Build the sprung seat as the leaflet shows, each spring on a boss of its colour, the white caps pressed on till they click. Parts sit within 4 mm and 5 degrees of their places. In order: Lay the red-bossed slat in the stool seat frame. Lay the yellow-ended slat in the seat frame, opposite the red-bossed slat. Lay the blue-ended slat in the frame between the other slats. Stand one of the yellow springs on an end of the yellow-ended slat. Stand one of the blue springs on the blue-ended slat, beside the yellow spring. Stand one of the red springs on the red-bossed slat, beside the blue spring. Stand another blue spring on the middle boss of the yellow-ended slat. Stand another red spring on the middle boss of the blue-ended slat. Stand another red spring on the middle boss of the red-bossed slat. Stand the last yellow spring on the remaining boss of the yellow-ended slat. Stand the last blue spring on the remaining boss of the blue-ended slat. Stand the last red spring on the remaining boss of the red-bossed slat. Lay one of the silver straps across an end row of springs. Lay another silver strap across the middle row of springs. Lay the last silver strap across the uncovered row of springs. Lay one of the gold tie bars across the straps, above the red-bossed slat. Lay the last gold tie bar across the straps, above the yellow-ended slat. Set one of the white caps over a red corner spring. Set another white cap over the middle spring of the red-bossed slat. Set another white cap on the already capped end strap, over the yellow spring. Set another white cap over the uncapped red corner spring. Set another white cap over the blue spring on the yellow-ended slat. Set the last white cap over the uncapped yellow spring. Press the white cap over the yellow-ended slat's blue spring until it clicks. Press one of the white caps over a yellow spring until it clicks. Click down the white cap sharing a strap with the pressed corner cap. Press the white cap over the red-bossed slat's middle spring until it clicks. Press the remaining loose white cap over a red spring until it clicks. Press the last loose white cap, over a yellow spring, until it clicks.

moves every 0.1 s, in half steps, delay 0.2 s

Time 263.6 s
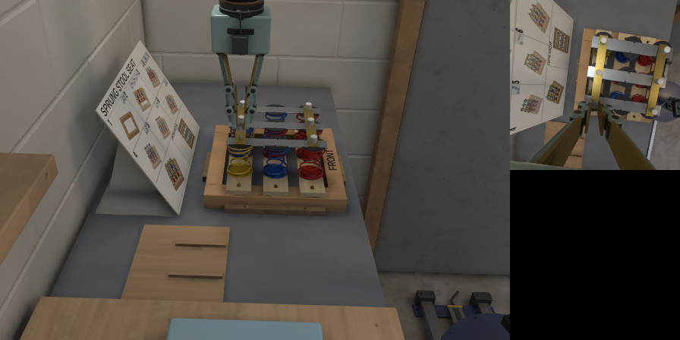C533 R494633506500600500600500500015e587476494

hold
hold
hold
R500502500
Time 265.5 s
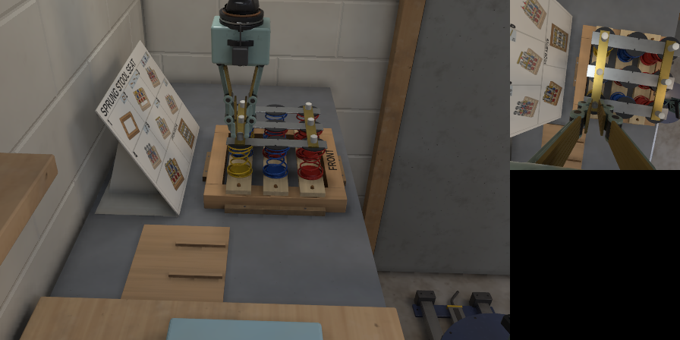C533 R494637506500600500600500500026e585478495

hold
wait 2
R501480504500500500470
R500464511
R499468532
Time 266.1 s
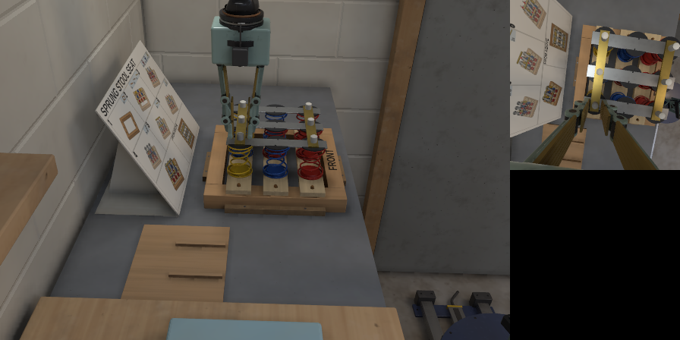C533 R494637506500600500600500500030e586478495

R498488556
R498500575
R501500581
R500508568
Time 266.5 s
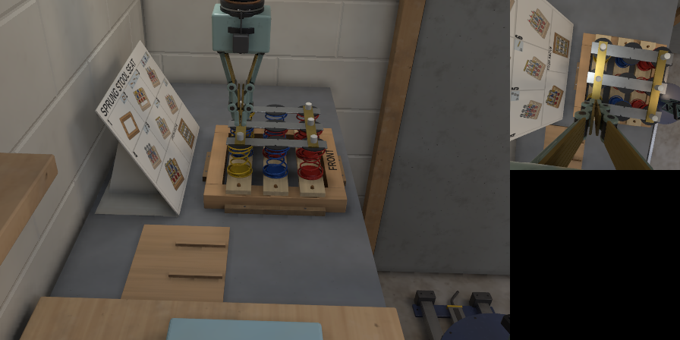C533 R494632514500600500600500500000e588477500

R498516550
R499518526
R500516511
R502514499
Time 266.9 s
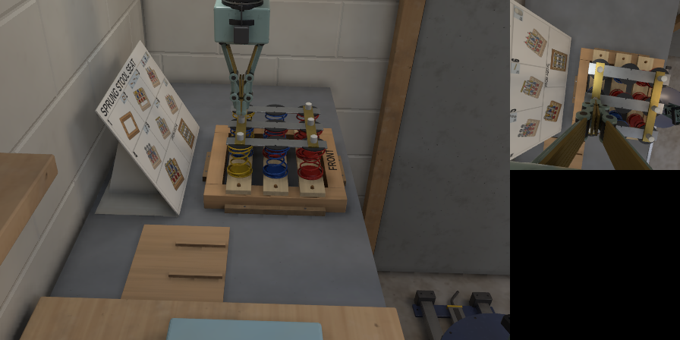C533 R494635527500600499600500500000e586480507

R501512497
R500512500
R500514500
R500518500
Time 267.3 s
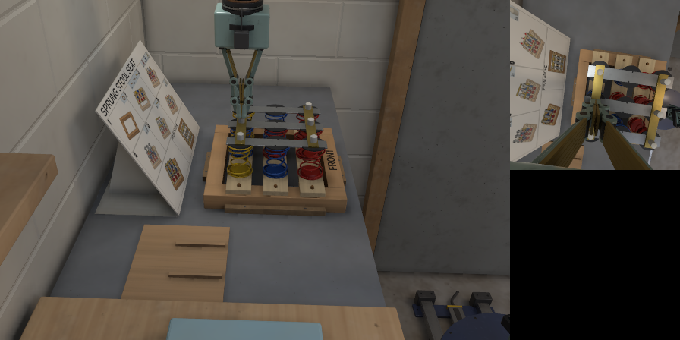C533 R494637527500600500600500500000e586480507

R500522500
R500522500
R500524500
hold
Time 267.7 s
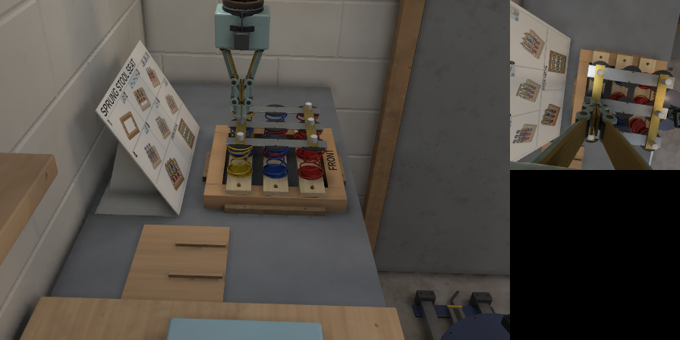C533 R494637527500600500600500500000e585480507

hold
R501502502
R500482506
R499472526
R499472549
R500488573
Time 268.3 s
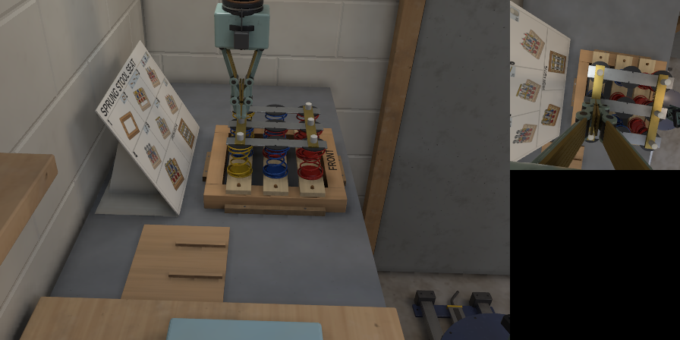C533 R494635528500600500600500500000e587479507

R501498583
R501508577
R500516558
R500518528
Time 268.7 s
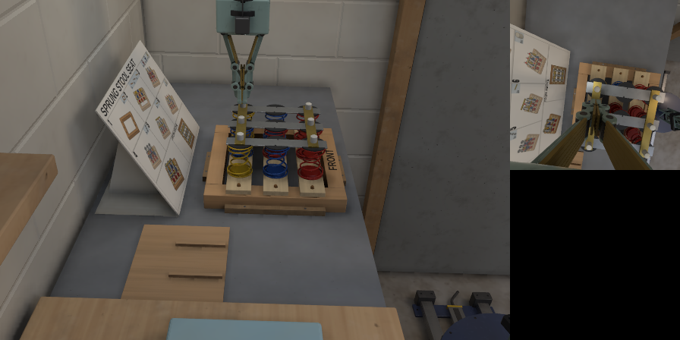C533 R494632543500600499600500500000e587481516

R500514511
R500512500
R500512500
R500514500
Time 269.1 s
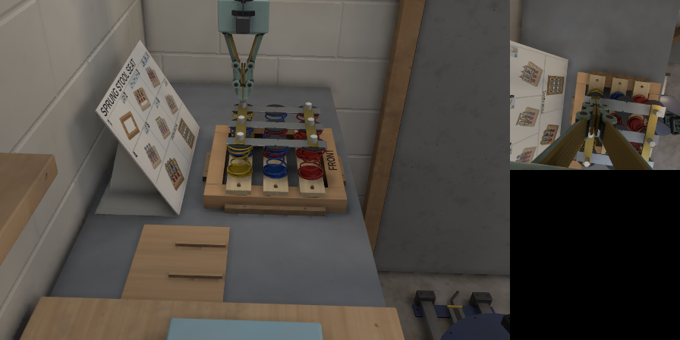C533 R494636549500600499600500500000e586483519

R500514500
R500518500
R500522500
R500524500
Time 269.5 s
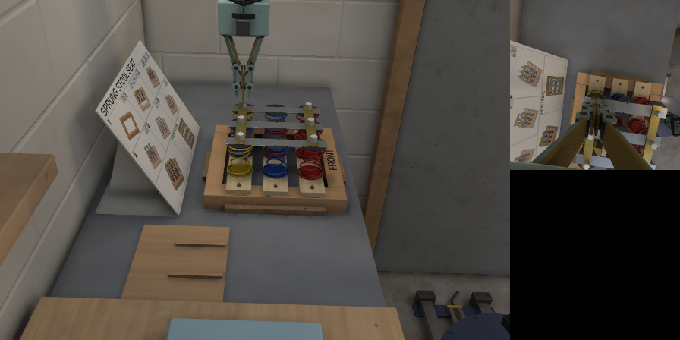C533 R494637549500600500600500500000e586484518

R500526500
hold
hold
R500504500
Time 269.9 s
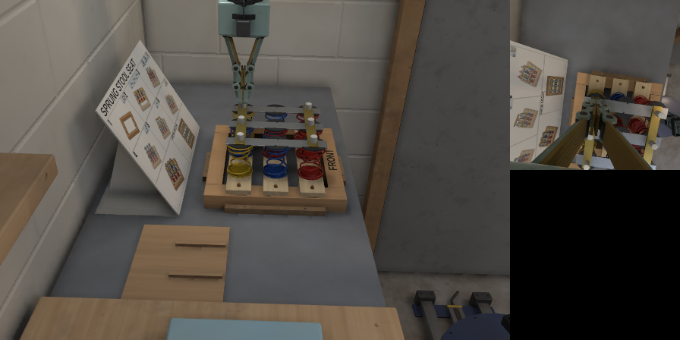C533 R494637549500600500600500500000e585484519

R504484499
R523474498
R545470500
R571484501
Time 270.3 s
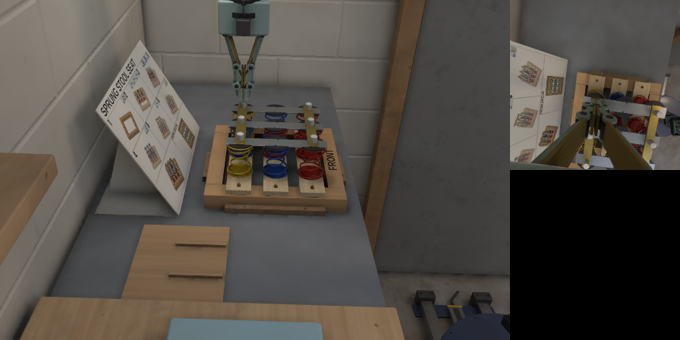C533 R496634548500600500600500500000e588482518

R590494500
R604498499
R609498500
R604500499
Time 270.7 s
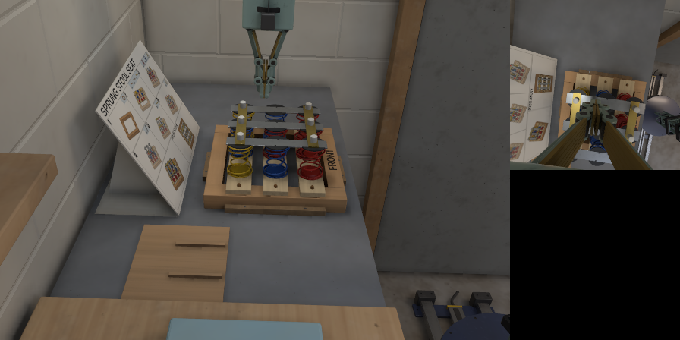C533 R513632548499600500600501500000e599471517

R596500500
R577508499
R556514500
R528518500
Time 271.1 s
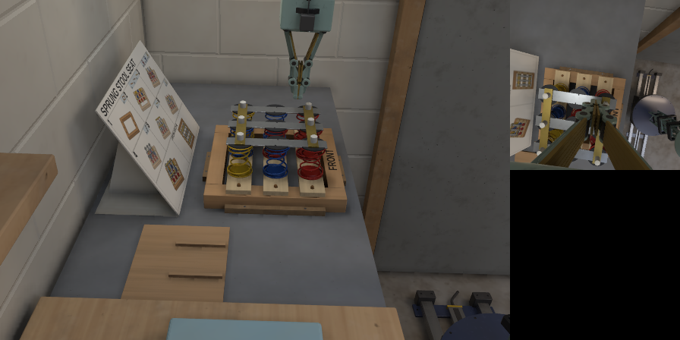C533 R533633548498600500600502500000e610463517

R509516501
R498514501
R497514499
R500512500
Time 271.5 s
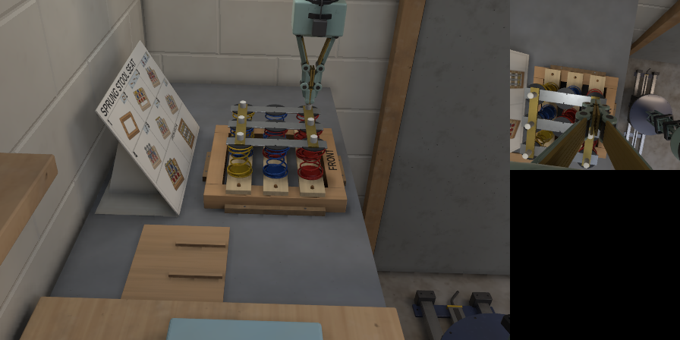C533 R537636549499600500600501500000e610463518

R500514500
R500518500
R499522498
R500524500
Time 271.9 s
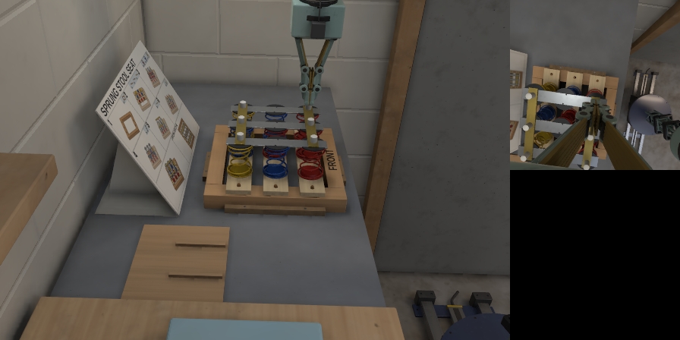C533 R537637549500600500600500500000e609464518

R500526500
hold
hold
R499502498
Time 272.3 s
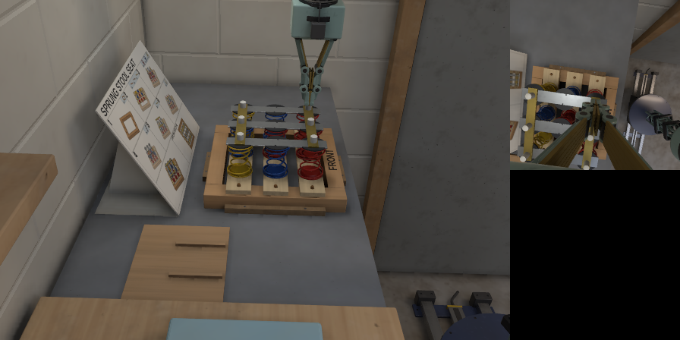C533 R537637549500600500600500500000e609464519

R500482494
R501472474
R501474451
R498488426
R498498415
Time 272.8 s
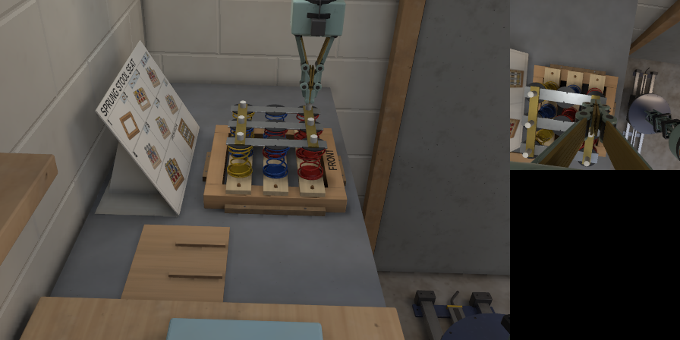C533 R537633545500600500600500500000e611461515

R500506425
R500514444
R501516470
R500516489
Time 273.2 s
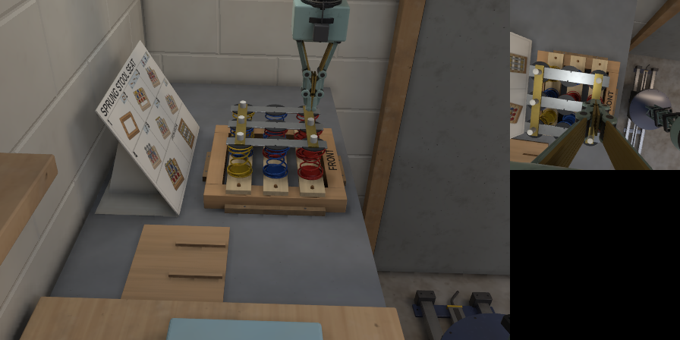C533 R537634528500600501600500500000e611460506

R498512501
R499514503
R500512500
R502514499
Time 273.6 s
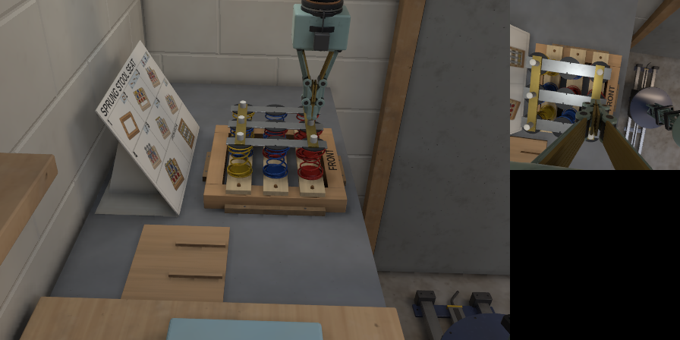C533 R536636527500600500600500500000e609461506

R500518500
R500522500
R500524500
R502526499
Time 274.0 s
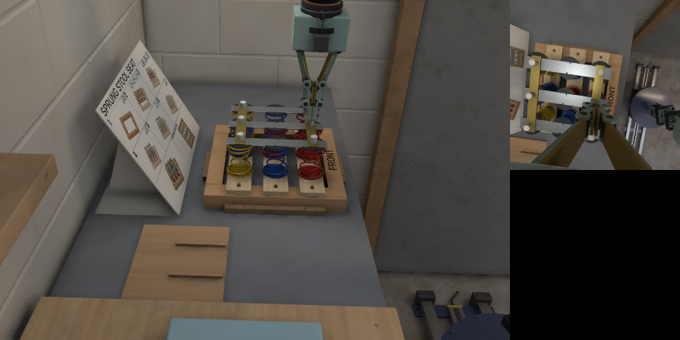C533 R536637527500600500600500500000e609461507

hold
hold
R502502499
R502482495
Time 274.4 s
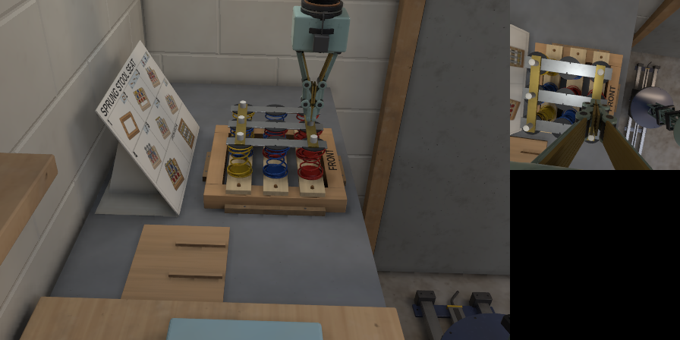C533 R536637527499600500600501500000e609461507

R501472474
R501472451
R500488425
R501498416
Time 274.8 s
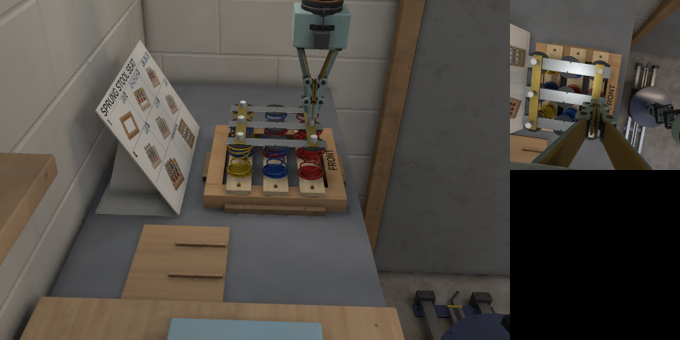C533 R537633524500600500600500500000e611459503

R502508425
R500514444
R501516470
R500516489
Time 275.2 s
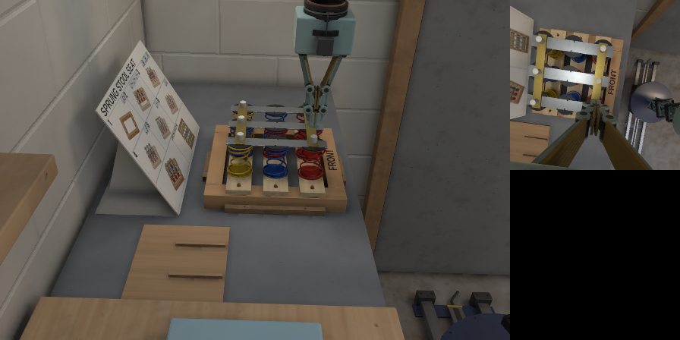C533 R537633508500600501600500500000e611458494

R500516500
R501514502
R500512500
R500514500
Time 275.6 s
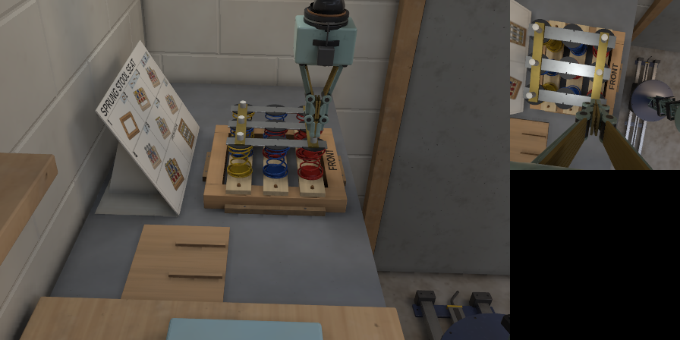C533 R537636506500600500600500500000e609459494

R500518500
R500522500
R500522500
R500524500
